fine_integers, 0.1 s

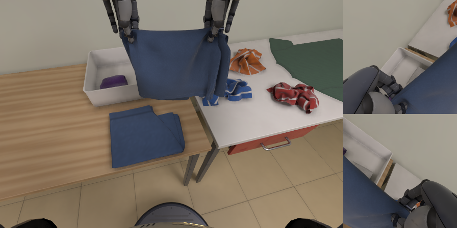R 512 -102 1203, 0 -1 -100, 99 14 0, 2, tips 19 44 121, 20 62 125, 4 61 124, -12 57 122, -27 58 109. L 510 101 1203, 0 0 -100, -99 12 0, 4, tips 15 -43 122, 20 -63 126, 4 -62 125, -13 -57 122, -27 -58 109. Base. Head 0 53. Camera 125 1 1390, 61 0 -80, 0 -100 0
51183,-10179,120265,20530,23734,-104,232,1854,4443,12148,2037,6233,12546,402,6117,12445,-1220,5671,12205,-2736,5819,10935,50987,10060,120329,-20867,23436,34,388,1522,-4345,12198,2038,-6271,12591,378,-6195,12489,-1267,-5668,12215,-2723,-5804,10935,0,0,0,-11,9200

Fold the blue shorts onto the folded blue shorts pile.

51079,-10293,120309,20530,23729,-78,0,1909,6446,11110,2028,4487,11899,389,5482,12163,-1208,5584,12173,-2701,5894,10936,50921,10017,120397,-20866,23412,41,0,1884,-6612,11064,2013,-4412,11886,456,-5512,12186,-1251,-5630,12169,-2715,-5847,10937,38,-1,817,-11,9221
